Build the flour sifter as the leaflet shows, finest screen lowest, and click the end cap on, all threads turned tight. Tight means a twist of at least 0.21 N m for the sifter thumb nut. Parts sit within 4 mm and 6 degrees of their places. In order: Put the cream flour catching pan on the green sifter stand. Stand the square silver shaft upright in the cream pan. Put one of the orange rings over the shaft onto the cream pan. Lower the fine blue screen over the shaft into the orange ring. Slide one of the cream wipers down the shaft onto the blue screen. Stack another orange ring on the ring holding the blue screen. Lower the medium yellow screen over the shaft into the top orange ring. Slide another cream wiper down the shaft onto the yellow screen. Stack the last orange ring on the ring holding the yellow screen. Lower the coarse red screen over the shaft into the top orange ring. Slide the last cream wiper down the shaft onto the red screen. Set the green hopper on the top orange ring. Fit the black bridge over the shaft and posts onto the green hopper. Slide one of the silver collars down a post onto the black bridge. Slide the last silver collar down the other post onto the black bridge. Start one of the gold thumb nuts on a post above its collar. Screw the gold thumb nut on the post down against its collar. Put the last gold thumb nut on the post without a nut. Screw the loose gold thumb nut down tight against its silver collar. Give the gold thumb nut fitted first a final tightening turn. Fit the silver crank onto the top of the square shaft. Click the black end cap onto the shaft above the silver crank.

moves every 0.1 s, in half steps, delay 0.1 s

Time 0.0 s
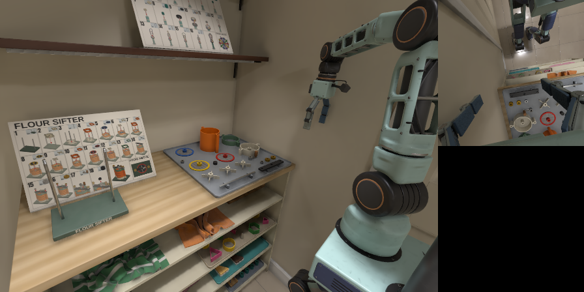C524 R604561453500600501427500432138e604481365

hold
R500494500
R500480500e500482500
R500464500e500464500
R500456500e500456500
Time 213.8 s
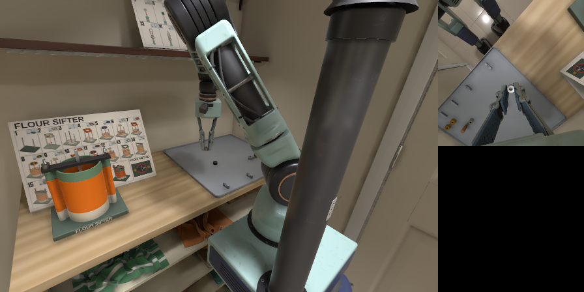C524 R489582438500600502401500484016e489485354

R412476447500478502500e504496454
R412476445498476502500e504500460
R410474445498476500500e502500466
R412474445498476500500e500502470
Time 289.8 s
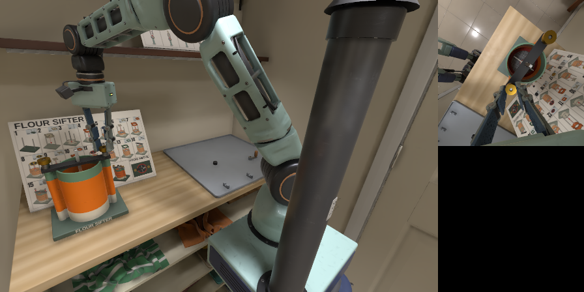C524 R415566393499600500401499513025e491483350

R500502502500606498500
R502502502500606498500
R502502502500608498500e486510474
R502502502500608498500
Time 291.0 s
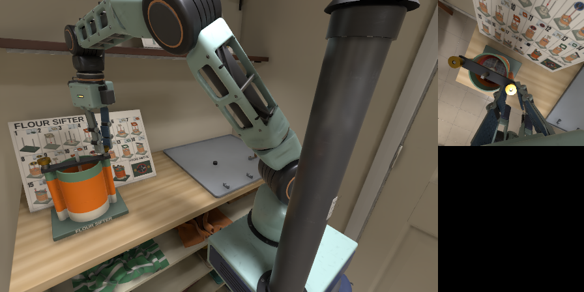C524 R415567393499600500504500600028e486487341

R500500502500390500500
R498500498500392500500
R500500498500394500500e508494514
R500498498500394500500
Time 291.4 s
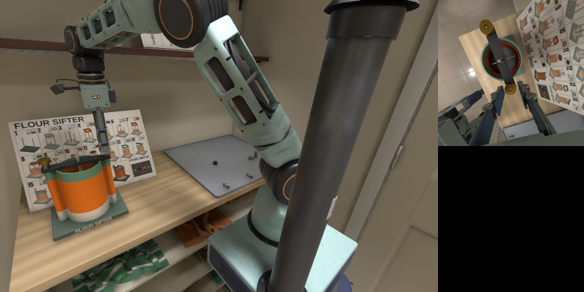C524 R415567393499600500430499571037e488485346

R500500498500392500500
R500500500500392500500
R500500500500394500500
R500500500500392500500
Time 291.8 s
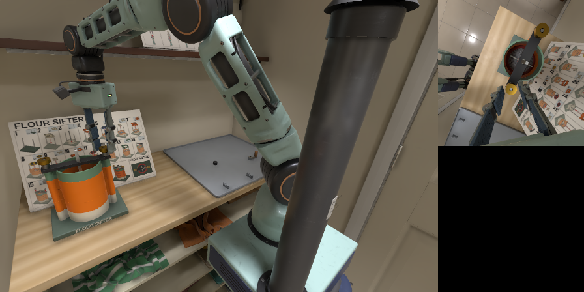C524 R415567393500600501400500508037e490483349

R500500500500392500500
R500498500500392500500
R500498500500394500500
R500500500500394500500
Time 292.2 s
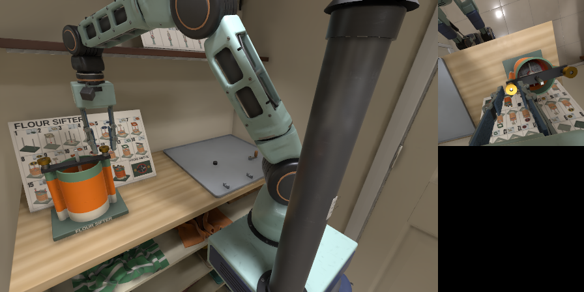C524 R415567393499600501426500433037e493482353

R500502500498392500500e504500512
R500500500498392500500
R498500500500392500500
R500498500500394500500
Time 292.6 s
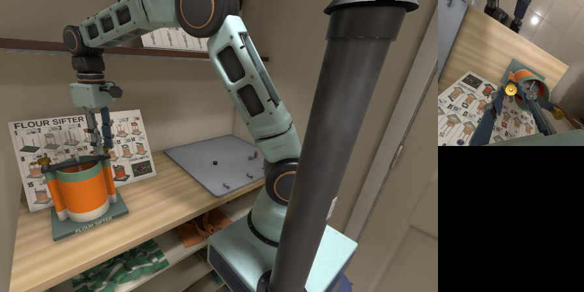C524 R415567393499600500498500400037e494482356

R500500500500392500500
R500500500500394500500
R500500500500394500500
R500498500500392500500
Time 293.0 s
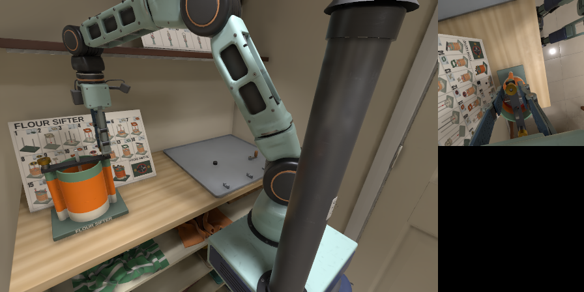C524 R415567393500600500578500438037e496481361

R500500500500394500500
R500500500500392500500
R500500500500394500500e504500510
R500500500500392500500
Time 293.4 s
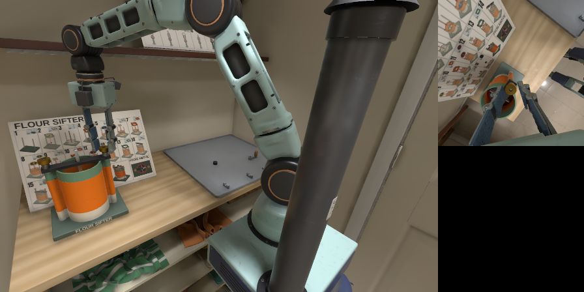C524 R415567393500600501600500504037e497481364

R500500498500394500500
R500500502500408500463
R500500500500484500500
R500500500500564500500
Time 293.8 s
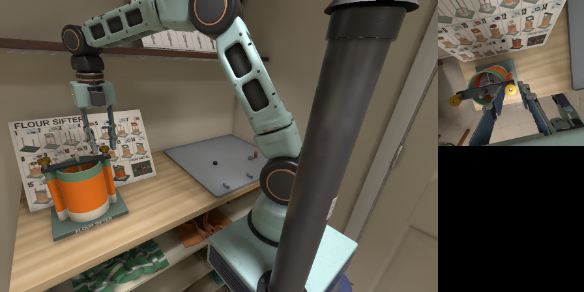C524 R415567393500600501575500566035e498482367

R500500500500600502500
R500500500500608502500
R500500500500608500500
R500500500500608500500e490500480
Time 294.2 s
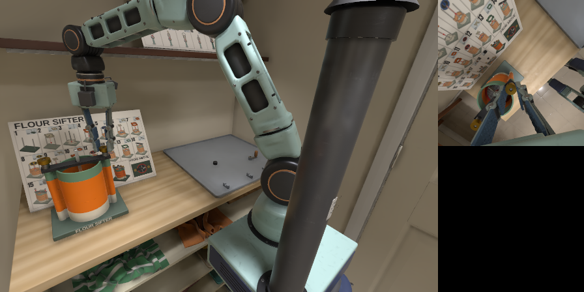C524 R415567393499600501600501498025e497481364

R500500500500608500500
R500500500500608500500
R500500500500606500500
R500500500500606500500
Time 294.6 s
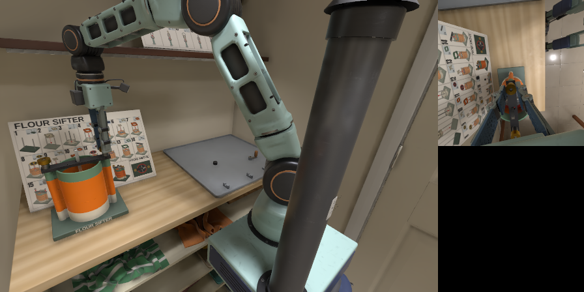C524 R415567393499600501560501420025e495481360

R500502502500608500500
R500502502500608500500
R500502502500606500500e492502480
R500502500500608500500
